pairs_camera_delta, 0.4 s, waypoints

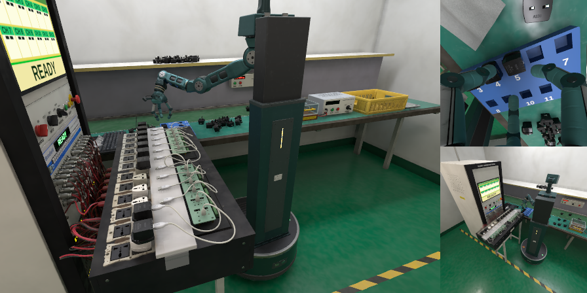R -359 -184 1462, 9 92 38, 58 -36 73, 60, tips 0 -38 152, 33 19 153, -33 19 153. Base. Camera 540, -2 -91 -41

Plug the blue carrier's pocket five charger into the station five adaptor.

position x=+5 y=+54 z=+26 rotation rx=-1.4 ry=+6.2 rz=+5.6 thumb thumb_x=+0 thumb_y=+0 thumb_z=+0 index index_x=+0 index_y=+0 index_z=+0 middle middle_x=+0 middle_y=+0 middle_z=+0 | base forward=+0 left=+0 turn_left=+0.0
